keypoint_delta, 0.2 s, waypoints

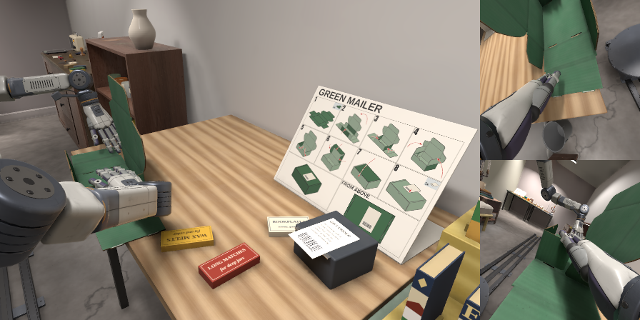R -329 481 712, -46 83 32, -47 -53 71, 28, tips 57 104 74, 27 143 97, 4 150 106, -18 145 97, -39 122 87. L -526 473 1114, -24 95 17, -78 -30 55, 30, tips 56 -104 75, 27 -144 97, 3 -154 101, -18 -145 97, -39 -122 85. Base. Camera 1293, 0 44 90, 100 0 0

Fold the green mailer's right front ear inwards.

R502507503494497495498503489t497501501i500500500m500503496r500501499l499498501 L492502496501501497494499503t500500500i500500500m504502501r500500500l500500500
